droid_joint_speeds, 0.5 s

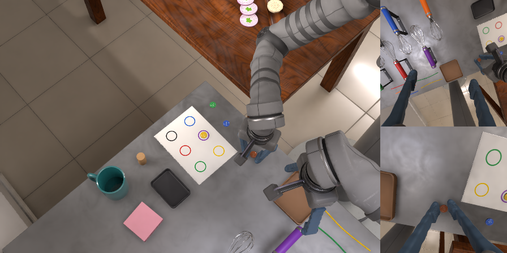R joints 21 29 -27 120 147 163 125, 423 -217 14, 3 1 -100, 42 -91 0, 19. L joints 97 13 -86 92 137 -118 89, 491 -30 254, 0 0 -100, -50 -86 0, 124. Camera 807 16 1185, -24 -32 -92, -77 64 -3

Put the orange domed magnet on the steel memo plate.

[-0.01, -0.01, 0.01, 0.00, 0.00, -0.01, 0.00, 0.89, 0.00, 0.00, 0.00, 0.00, 0.00, 0.00, 0.00, 0.00]
